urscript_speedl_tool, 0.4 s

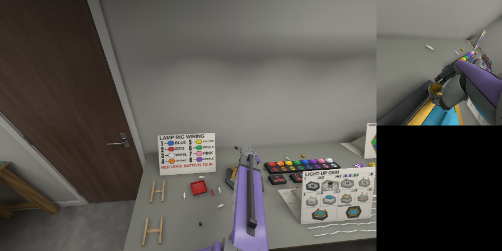R 447 766 596, -1 100 -2, 88 2 48, 28, tips 14 26 122, 24 69 123, 6 69 123, -8 29 70, -18 31 62. Base. Camera 1703, 0 57 82, 100 0 0

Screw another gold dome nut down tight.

speedl(in_tool([0.000, 0.001, 0.001, 0.01, -0.02, -1.91]), a=5)
rq_move(178)
set_thumb([0.000, 0.000, 0.000])
set_index([-0.003, 0.000, 0.000])
set_middle([0.000, 0.000, 0.000])
set_ring([0.001, 0.002, 0.009])
set_little([0.001, 0.001, 0.009])
set_base([0.000, 0.000, 0.000])
